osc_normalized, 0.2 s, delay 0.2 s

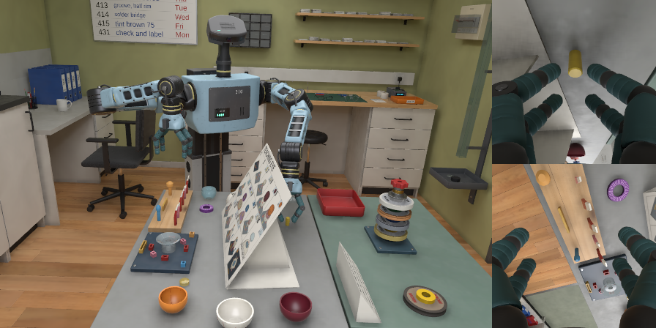R 331 -330 222, 0 0 -100, 75 66 0, 87, tips 19 -52 131, 19 52 131, -19 52 131, -19 -51 131. L 626 -41 37, 29 -19 -94, 56 83 0, 25, tips 19 20 131, 19 -21 131, -19 -20 131, -19 20 131. Base. Camera 1531 -738 638, -81 47 -34, 49 87 3

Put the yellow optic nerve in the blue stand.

[0.000, 0.000, 0.000, 0.000, 0.000, 0.000, -0.57, 0.000, 0.000, 0.000, 0.000, 0.000, 0.000, 0.000, 0.000, 0.000, 0.000, 0.000, 0.000, 0.000, 0.000, 0.000, 0.000, 0.000, 0.000, 0.77, 0.000, -0.011, 0.000, 0.000, 0.012, 0.000, 0.000, 0.009, 0.000, 0.000, -0.009, 0.000, 0.000, 0.000, 0.000]
